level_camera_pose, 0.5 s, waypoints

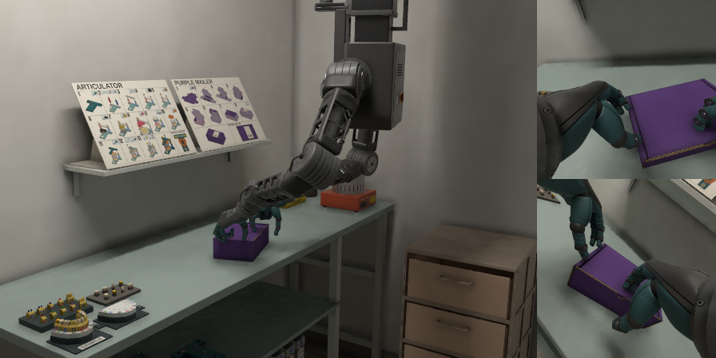R -10 590 2010, -11 99 3, -96 -11 24, 63, tips 15 6 124, 24 83 125, 6 86 125, -10 41 61. L -115 587 1904, 10 91 41, 99 -4 -15, 52, tips 21 -13 124, 25 -80 125, 6 -80 125, -10 -40 65. Base. Camera 671, 0 20 98, 100 0 0
R497647753489599503404489524063t500500500i500500500m500500500r500500500 L471647726510591541599496485052t500500500i500500500m500500500r500500500 B500500500

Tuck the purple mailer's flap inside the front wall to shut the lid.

R500639754489599503404489524064t500501500i500503500r500499504 L473651726510592539599496485051t494499500i499501500m500500501
